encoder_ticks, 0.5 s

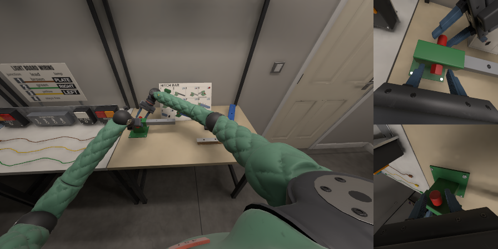R joints 63 18 -59 59 -77 82 40, 945 2 96, -24 69 -68, -26 -72 -64, 45. L joints 42 24 -46 104 -151 81 32, 859 36 102, 57 -20 -80, -33 -95 1, 55. Torso joints 710. Camera 145 -32 677, 69 -29 -66, -39 -92 0
2763,2257,1377,2717,1168,2986,2503,45,2526,2322,1519,3226,327,2970,2412,55,710

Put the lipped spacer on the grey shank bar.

2769,2320,1388,2810,1176,2998,2529,45,2517,2373,1545,3309,384,2969,2381,55,711
